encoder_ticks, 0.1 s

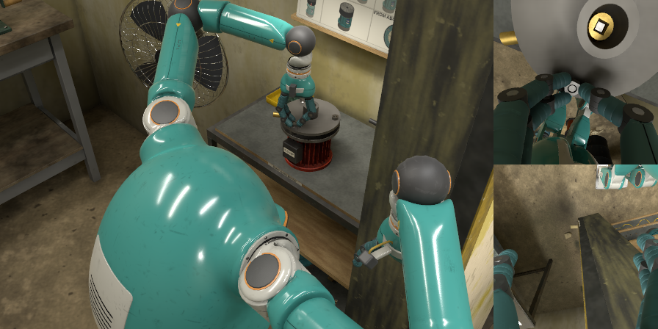R joints -46 97 115 134 -42 114 147, 182 -344 301, 0 0 -100, 0 100 0, 126, tips 0 -75 146, 12 74 147, -12 74 147. L joints 123 83 -91 119 -69 85 2, 413 238 178, -1 1 -100, 53 -85 -1, 7, tips 0 12 144, 12 -13 146, -12 -12 146. Torso joints 440. Base. Camera -272 -660 1024, 38 64 -66, 85 -53 -3
1523,3152,3354,3571,1574,3350,3717,126,0,-75,146,12,74,147,-12,74,147,3448,2994,1011,3402,1259,3014,2066,7,0,12,144,12,-13,146,-12,-12,146,440,0,0,2048

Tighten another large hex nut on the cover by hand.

1523,3151,3353,3570,1573,3350,3717,126,0,-75,146,12,74,147,-12,74,147,3415,2995,1053,3406,1254,3028,1761,0,0,6,142,12,-6,144,-12,-7,144,440,0,0,2048
